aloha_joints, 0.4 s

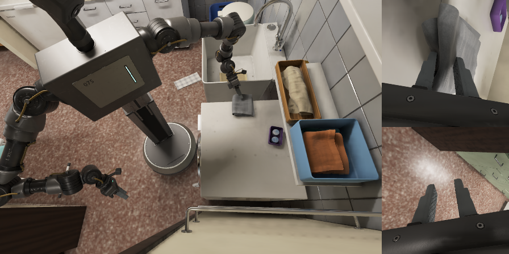R joints 49 60 -93 129 -24 -56 10, 418 -271 120, 54 16 -83, 80 24 56, 28. L joints 5 73 -112 81 70 -7 -24, 235 603 26, 80 -2 -60, 56 -34 76, 27. Torso joints 925. Base. Camera 683 99 1042, -40 11 -91, 51 85 -12
[0.089, 1.277, -1.953, 1.412, 1.216, -0.119, -0.421, 0.24, 0.855, 1.052, -1.621, 2.245, -0.423, -0.979, 0.181, 0.25, 0.925, 0.000, 0.000, 0.000]

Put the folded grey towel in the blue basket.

[0.089, 1.277, -1.953, 1.412, 1.216, -0.119, -0.420, 0.17, 0.855, 1.052, -1.621, 2.245, -0.423, -0.979, 0.181, 0.25, 0.925, 0.000, 0.000, 0.000]
